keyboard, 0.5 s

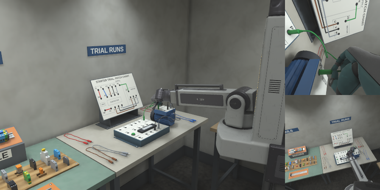R 121 511 1622, 44 70 57, -62 -22 75, 0, tips 14 44 100, 20 53 102, 7 33 70, -8 29 64, -17 31 57. Base. Camera 667, 0 26 97, 100 1 0

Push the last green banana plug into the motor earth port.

> a1 r8 s2 z5 thumb -1 -25 11 index -5 23 11 middle -1 3 16 ring 0 2 12 little -1 0 8
